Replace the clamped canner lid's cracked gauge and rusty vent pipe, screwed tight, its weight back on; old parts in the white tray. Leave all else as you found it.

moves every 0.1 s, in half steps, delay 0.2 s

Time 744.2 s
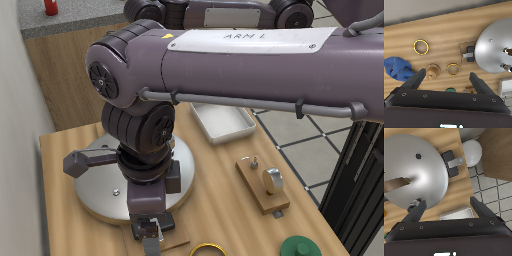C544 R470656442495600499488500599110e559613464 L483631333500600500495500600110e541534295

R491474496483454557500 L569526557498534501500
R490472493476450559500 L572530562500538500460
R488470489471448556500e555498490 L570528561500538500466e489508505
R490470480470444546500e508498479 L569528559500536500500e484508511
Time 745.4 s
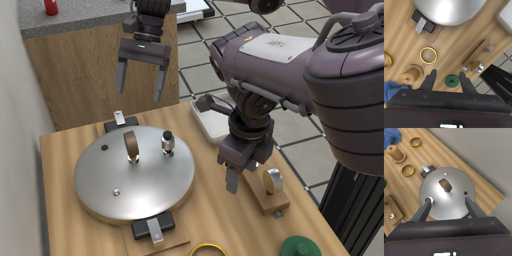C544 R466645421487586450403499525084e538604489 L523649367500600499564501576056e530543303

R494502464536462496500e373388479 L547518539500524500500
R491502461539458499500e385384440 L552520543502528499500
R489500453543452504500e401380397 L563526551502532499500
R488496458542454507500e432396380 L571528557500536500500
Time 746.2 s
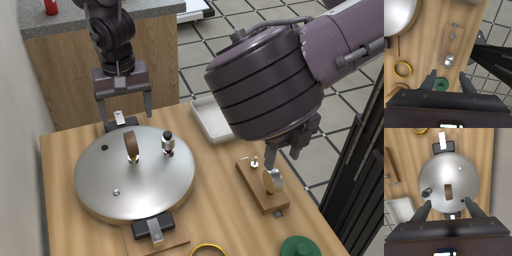C544 R461645405501600499405500468084e501564466 L548659387499600500592500540056e515560329

R503500503500500500500 L512504513500506500500
hold
hold
hold
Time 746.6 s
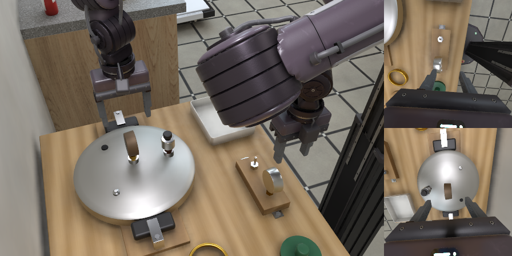C544 R461645406500600500406500467084e501563465 L552661391500600500594500533056e514563334

hold
hold
R506496505 L505498503
hold
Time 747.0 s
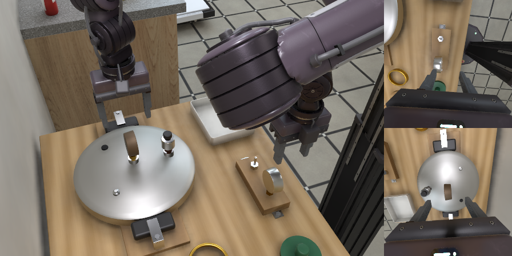C544 R461645405500600500406500467084e501563465 L552661391500600500594500534056e514563334

hold
R504498501
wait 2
R502514501e500496492
R502536501e500498487
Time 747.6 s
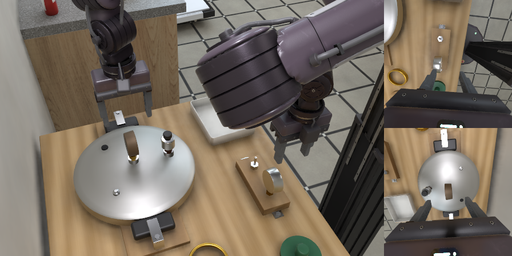C544 R462645405500600500406500467084e501564465 L552661391500600500594500534056e514563334

R500554500e507512481
R500566500e512522476
R501568502
R500566500
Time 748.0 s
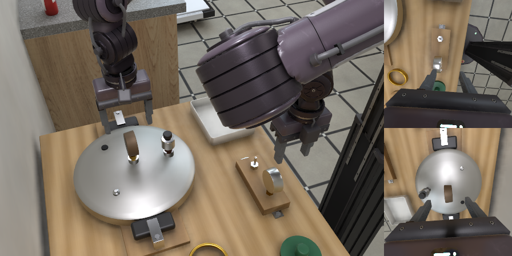C544 R461652405500600500406500467084e501564464 L552661391500600500594500534056e514563334

R502556501
R504540501
R502522501
hold
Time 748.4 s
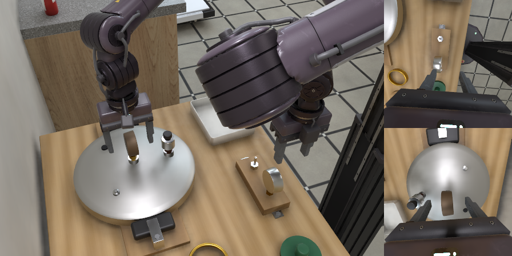C544 R461668405501600500406501467084e505571457 L552661391500600500594500534056e514563334

hold
R507498502501500502500
hold
hold
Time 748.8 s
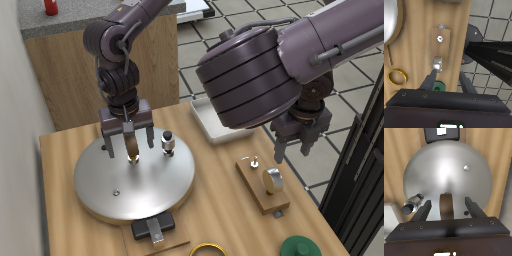C544 R461670405500600500406500467084e505571457 L552661391500600500594500534056e514563334

hold
R505498503498500501460
R505498503498500501460
R503498503500500500460
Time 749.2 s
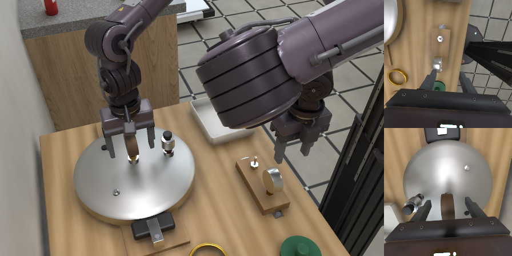C544 R461670405500600500406500467084e505571457 L552661391500600500594500534056e514563334

hold
R502496501500500500460
R502498501500500500460
R502498501500500500460
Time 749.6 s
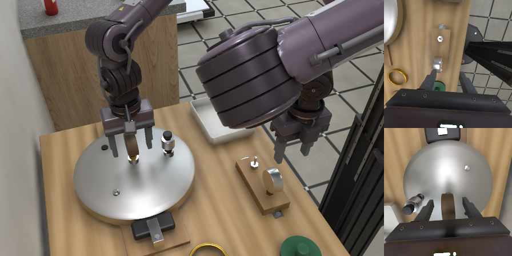C544 R461670405500600500406500467064e505571458 L552661391500600500594500534056e514563334

R505498503500500500462
hold
R505498503
R505498503500494500500
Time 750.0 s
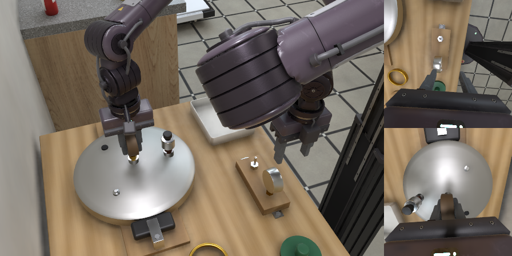C544 R461670405500600500406500467024e505571457 L552661391500600500594500534056e514563334

R505498503500458500500
R505498503501418502500
R505498503501400502500
R505498503500396500500
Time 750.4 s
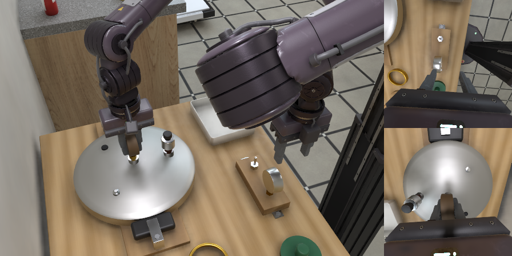C544 R461670405500600500410500456023e505571457 L552661391500600500594500534056e514563334

R505498503500396500500
R505498503498398501500
R505498503498400501500
R505498503498400501500
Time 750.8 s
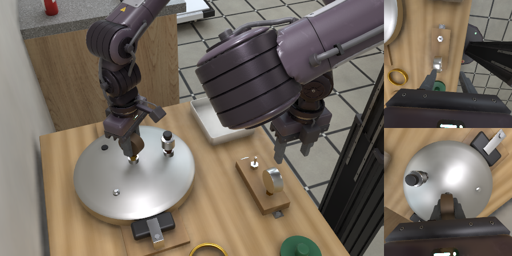C544 R461670405500600500466500406023e504567456 L552661391500600500594500534056e514563334

R504498501498400501500e493474483
R504498501498400501500
R504498501500398500500
R505498503500398500500e501490489
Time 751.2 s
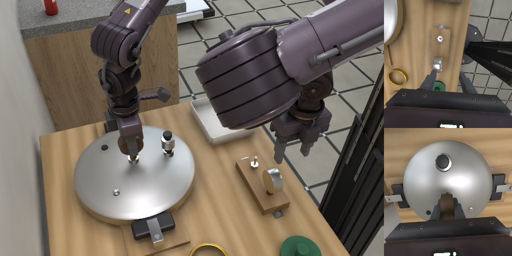C544 R461670405500600500549500413023e502560454 L552661391500600500594500534056e514563334

R505498503500400500500e502500493
R505498503500400500500e502502493
R505498503500400500500e502504491
R507498502500400500500e502506491
